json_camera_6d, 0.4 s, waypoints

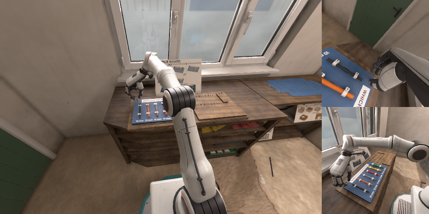R -186 -79 815, 1 73 68, -99 10 -10, 23, tips 21 44 177, 34 88 178, 9 89 178, -14 57 94, -30 55 85. Base. Head -7 42. Camera 578, 0 -74 -67
{"arm": {"position": [-0.186, -0.079, 0.815], "rotation": [0.144, 0.673, -0.725, -0.990, 0.103, -0.101], "gripper": 0.023, "thumb": [0.021, 0.044, 0.177], "index": [0.034, 0.088, 0.178], "middle": [0.009, 0.089, 0.178], "ring": [-0.014, 0.057, 0.094], "little": [-0.030, 0.055, 0.085]}, "base": [0.000, 0.000, 0.000], "head": [-0.122, 0.733]}

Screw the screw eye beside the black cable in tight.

{"arm": {"position": [-0.185, -0.062, 0.829], "rotation": [0.247, 0.646, -0.722, -0.969, 0.170, -0.179], "gripper": 0.023, "thumb": [0.021, 0.045, 0.177], "index": [0.034, 0.088, 0.178], "middle": [0.009, 0.088, 0.178], "ring": [-0.014, 0.057, 0.094], "little": [-0.030, 0.055, 0.084]}, "base": [0.000, 0.000, 0.000], "head": [-0.122, 0.732]}
